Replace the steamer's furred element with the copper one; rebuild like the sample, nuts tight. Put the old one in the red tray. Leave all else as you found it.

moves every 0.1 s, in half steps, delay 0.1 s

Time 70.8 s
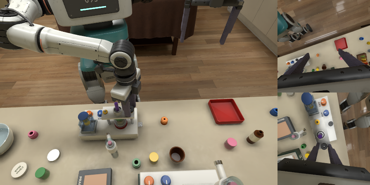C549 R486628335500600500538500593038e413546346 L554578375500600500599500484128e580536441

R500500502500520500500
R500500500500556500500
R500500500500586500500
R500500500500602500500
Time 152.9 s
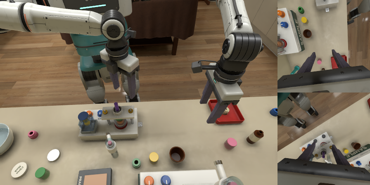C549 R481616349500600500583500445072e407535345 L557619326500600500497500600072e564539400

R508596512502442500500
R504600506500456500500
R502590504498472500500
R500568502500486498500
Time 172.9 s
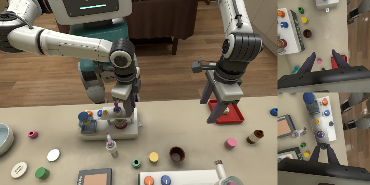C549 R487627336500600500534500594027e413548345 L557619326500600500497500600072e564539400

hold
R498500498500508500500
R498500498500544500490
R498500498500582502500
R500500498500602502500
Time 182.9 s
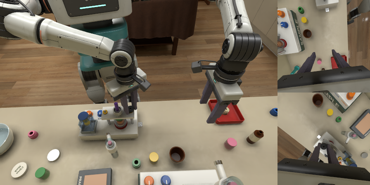C549 R486628336500600500413500451027e415539347 L557619326500600500497500600072e564539400

R500500496500610498500
R500500496500610500500
R500500496500610500500
R500500496500610500500e508478508
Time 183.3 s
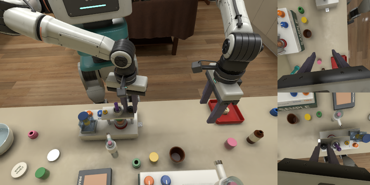C549 R486628336500600500405500531027e416537348 L557619326500600500497500600072e564539400

R500500498500610500500
R500500498498612500500
R500500498498604500500
R498500498498564500500
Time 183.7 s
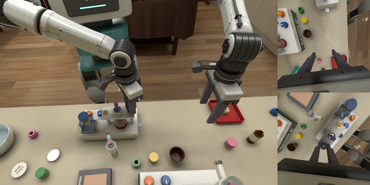C549 R487628336500600500460500591027e418532350 L557619326500600500497500600072e564539400

hold
hold
hold
R498500498498500500511
hold
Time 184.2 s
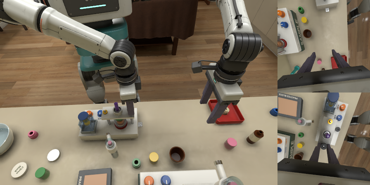C549 R487628336500600500487500599027e419531351 L557619326500600500497500600072e564539400

hold
hold
R502500500500486500500
R502500500500462500500
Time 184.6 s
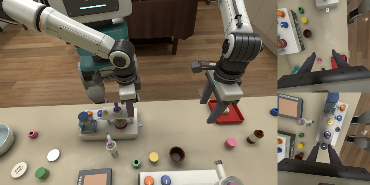C549 R486628336500600500486500599038e419531351 L557619326500600500497500600072e564539400

R500500500500434500500
R500500500500410500500
R500500500500396500500
R500500500500390500500
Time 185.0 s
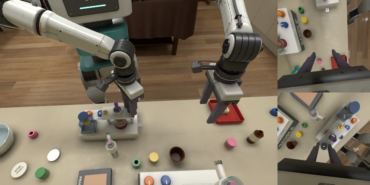C549 R486628336500600500436500577038e418533349 L557619326500600500497500600072e564539400

R500500500500390500500
R500502500500390500500
R500500500500390500500
R500500500500390500500
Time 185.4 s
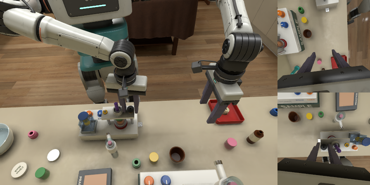C549 R486628336500600500400500504038e416537348 L557619326500600500497500600072e564539400

R500500500500390500500
R500500500500390500500
R500500500500390500500
R500500500500390500500
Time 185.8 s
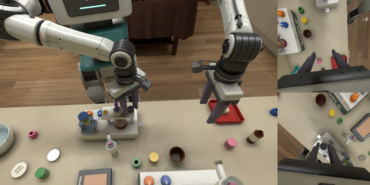C549 R486628336500600500430500428038e415541347 L557619326500600500497500600072e564539400

R500500500500390500500e498506498
R500500500500390500500
R500500500500390500500
R500500500500390500500
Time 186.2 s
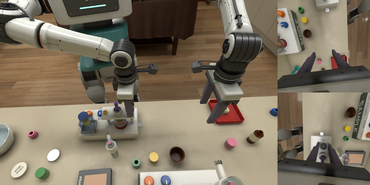C549 R486628336500600500506500400038e414543346 L557619326500600500497500600072e564539400

R500500500500390500500
R500502500500390500500
R500500502500416500500
R500500500500460500500
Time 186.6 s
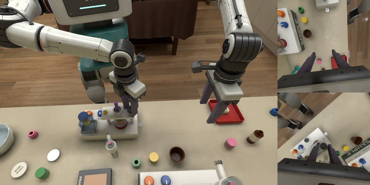C549 R486628336500600500577500436038e413545346 L557619326500600500497500600072e564539400

hold
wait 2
R500500502500500500483
hold
hold
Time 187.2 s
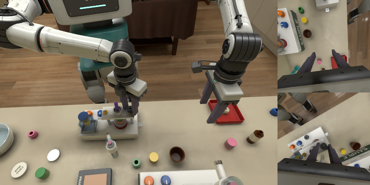C549 R486628336500600500583500444038e413546346 L557619326500600500497500600072e564539400

hold
hold
hold
R500500498500518500500
R500500498500550500490
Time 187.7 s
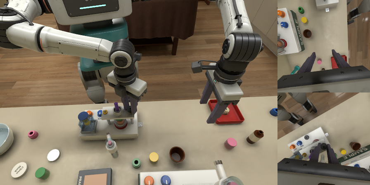C549 R486628336500600500583500444026e413546346 L557619326500600500497500600072e564539400

R500500498500580500500e504488502
R500500498500598500500
R500500498500608500500
R500500498500610500500
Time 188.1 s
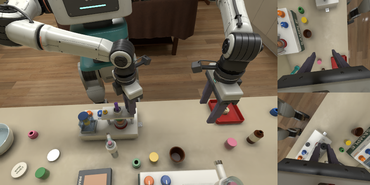C549 R486628336500600500542500409026e414544346 L557619326500600500497500600072e564539400

R500500498500610500500
R500500498500610500500
R500500498500610500500
R500500498500610500500e506484504
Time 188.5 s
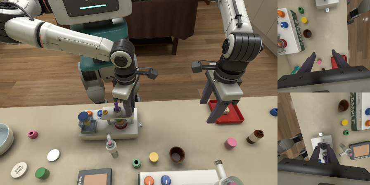C549 R486628336500600500461500408026e414542346 L557619326500600500497500600072e564539400

R500500498500612500500
R500500498500612500500
R500500498500610498500
R500500498500610498500
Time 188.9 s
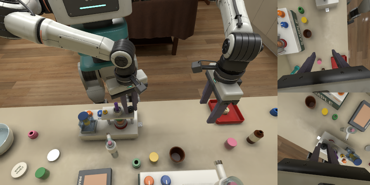C549 R486628336500600500405500467026e416539347 L557619326500600500497500600072e564539400

R500500498500610500500
R500500498500612500500
R500500500500614500500e510478508
R500500500500614500500
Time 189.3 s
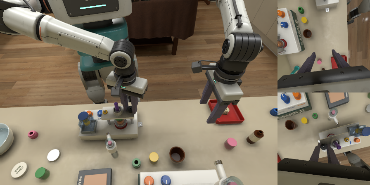C549 R486628336500600500412500547026e416536348 L557619326500600500497500600072e564539400

R502500500500602500490
R502500500500580500490
R502500498500556500490
R500500498500538500500
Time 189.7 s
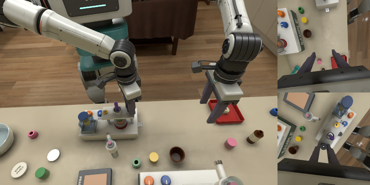C549 R486628336500600500464500593027e418532350 L557619326500600500497500600072e564539400

R500500498500526500500
R500500498500518498500
R502500498500510498500
R502500498500506500500
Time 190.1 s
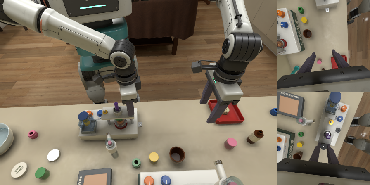C549 R486628336500600500484500599027e418532350 L557619326500600500497500600072e564539400

hold
hold
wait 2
R500500498498500500511
hold
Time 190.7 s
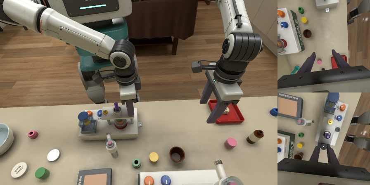C549 R486628336500600500486500599027e419532350 L557619326500600500497500600072e564539400

hold
hold
R502500500500500500500
hold
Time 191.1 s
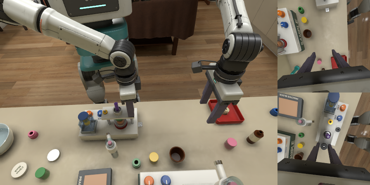C549 R486628335500600500486500599038e419531350 L557619326500600500497500600072e564539400

R500500502500488500500
R500500500500468500500
R500500500500442500500
R500500500500414500500
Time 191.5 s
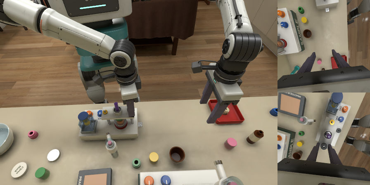C549 R487628336500600500475500597038e418532350 L557619326500600500497500600072e564539400

R498502500500396500500
R500500500500390500500
R500500500500390500500
R500500500500390500500
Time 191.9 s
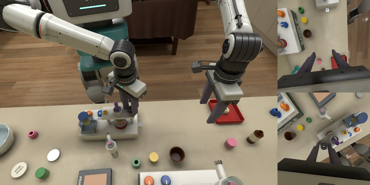C549 R486628336500600500417500556038e417536348 L557619326500600500497500600072e564539400

R498500500500390500500
R500500500500390500500
R500500500500390500500
R500500500500390500500
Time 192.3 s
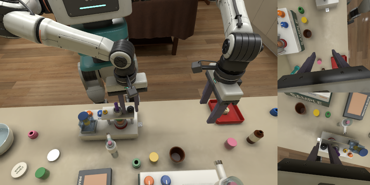C549 R486628336500600500403500476038e415539347 L557619326500600500497500600072e564539400

R500500500500416500500
R500502500500460500500
hold
hold
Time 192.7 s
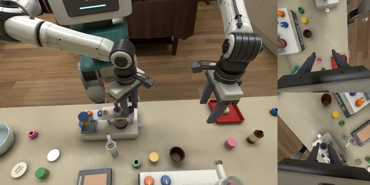C549 R486628336500600500433500426038e415542347 L557619326500600500497500600072e564539400

hold
R500500500500500500483
hold
hold
hold
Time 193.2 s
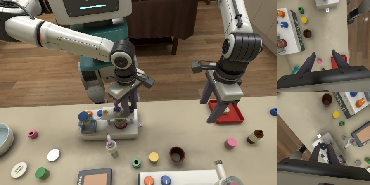C549 R487628336500600500433500425027e415542347 L557619326500600500497500600072e564539400

hold
hold
R500498498500516500500
R500500498500544500490
R500500498500576500500e504484504
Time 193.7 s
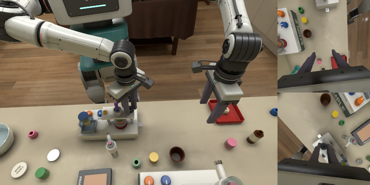C549 R487628336500600500427500431027e415542347 L557619326500600500497500600072e564539400

R498500500500598500500
R500500500500606500500
R500500500500612500500
R500500500500614500500
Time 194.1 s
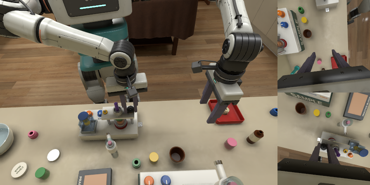C549 R486628336500600500400500496027e415539347 L557619326500600500497500600072e564539400

R500500502500614500500
R502500502500614500500
R502500500500612500500
R500500498500602500500
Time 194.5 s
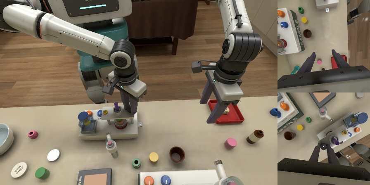C549 R486628336500600500430500571028e417535349 L557619326500600500497500600072e564539400

R500500498500580500500
R502500500500556498500
R502500498500538498500
R500500498500526500500
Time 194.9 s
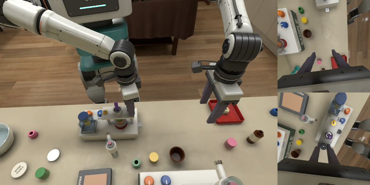C549 R486628336500600500475500597027e418533350 L557619326500600500497500600072e564539400

R500498498500518500500
R502498498500510500500
hold
hold
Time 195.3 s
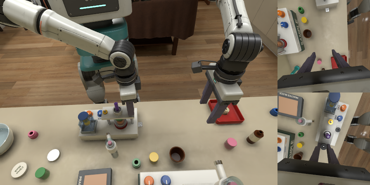C549 R486628336500600500485500599027e418532350 L557619326500600500497500600072e564539400

R500500498498502500511
hold
hold
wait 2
R500500500
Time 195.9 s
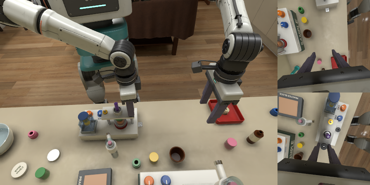C549 R486628336500600500485500599038e418532350 L557619326500600500497500600072e564539400

R500492502
R500478502
R496460502500496500500
R492440506502490500500
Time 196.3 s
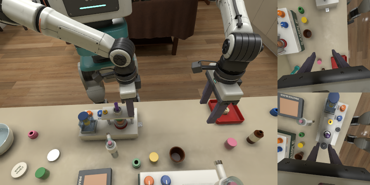C549 R486626336500600499486501599038e418531350 L557619326500600500497500600072e564539400

R482434515502476500500
R463442527500456500500
R449462535500438500500
R443486540500424500500e440476494
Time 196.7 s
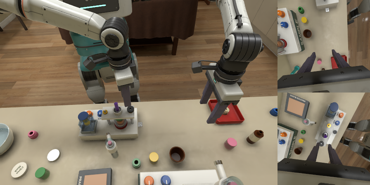C549 R482613339501600500467500594038e411523350 L557619326500600500497500600072e564539400

R445516540500420502500
R451542537500422502500
R459566529502426502500
R467584523502434502500
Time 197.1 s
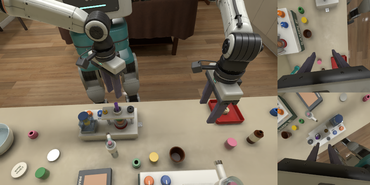C549 R470615347501600499420501560038e399521348 L557619326500600500497500600072e564539400

R478592515502444500500
R488596512500456500500
R492586506500472500500
R496566502500486500500
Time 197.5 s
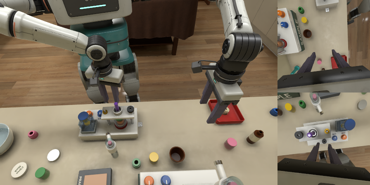C549 R465635351500600500402500521038e399532344 L557619326500600500497500600072e564539400

R500542500
R500524500
R500512500
R500506500
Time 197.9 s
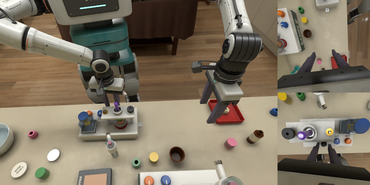C549 R464646352500600500401500515038e401539343 L557619326500600500497500600072e564539400

hold
hold
hold
R500508500500500500503
R500518500
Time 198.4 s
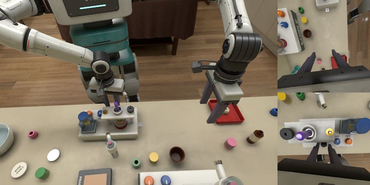C549 R464646352500600500401500515038e401539343 L557619326500600500497500600072e564539400

R500526500
R500528500
R500522500
R500514500
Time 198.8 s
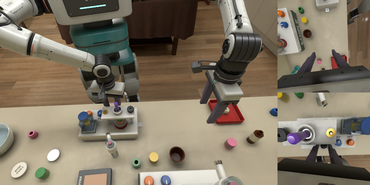C549 R464651352500600500401500515041e402542343 L557619326500600500497500600072e564539400

hold
hold
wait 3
R500500500500500500460
hold
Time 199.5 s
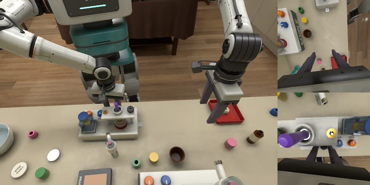C549 R464653352500600500401500515041e403544343 L557619326500600500497500600072e564539400

hold
hold
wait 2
R498494500
R498480500
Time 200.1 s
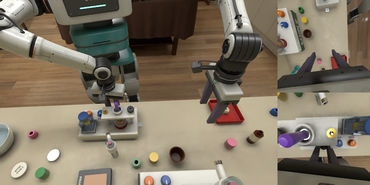C549 R464653352500600500401500515027e403544343 L557619326500600500497500600072e564539400

R500458498498494500500
R500436500500484500500
R500424500500464500500
R500422496500440500500
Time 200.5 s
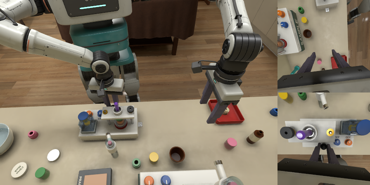C549 R464644351500600500400500509027e400538343 L557619326500600500497500600072e564539400

R498428494500420500500e480466505
R498436492502410502500
R498446490500406502500
R498452488500402500500
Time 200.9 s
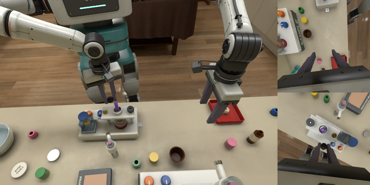C549 R464629350500600500411500455027e395531344 L557619326500600500497500600072e564539400

R496458488500398500500
R496462486500398500500
R496468484500398500500
R497472482500396500500e490502500
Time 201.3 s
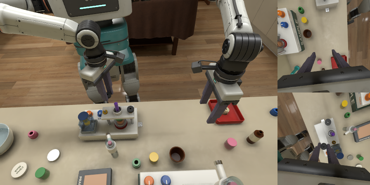C549 R463619347500600500466500406027e391530344 L557619326500600500497500600072e564539400

R495478478500396502500e492502500
R495484476500396502500e492510496
R495494474500394500500e490514496
R493504472500394500500
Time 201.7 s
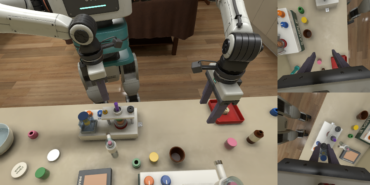C549 R462614343500600500543500410027e388532344 L557619326500600500497500600072e564539400

R493516470500400500500
R495526472500408500500
R497534480500428500500
R496540488498456500500
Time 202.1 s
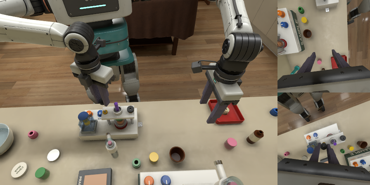C549 R461617337500600501593500463027e387537342 L557619326500600500497500600072e564539400

R498536494498478500500
R500524498
R500512500
hold
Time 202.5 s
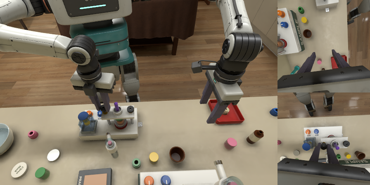C549 R460624335500600500599500484027e387542342 L557619326500600500497500600072e564539400

hold
R502500500
hold
hold
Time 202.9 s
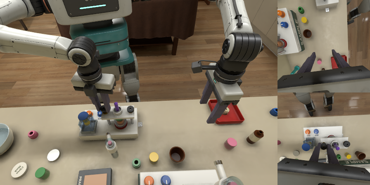C549 R460624335500600500599500484027e387542342 L557619326500600500497500600072e564539400

hold
R500506500
R500512500
R500514500
R500512500500502500500
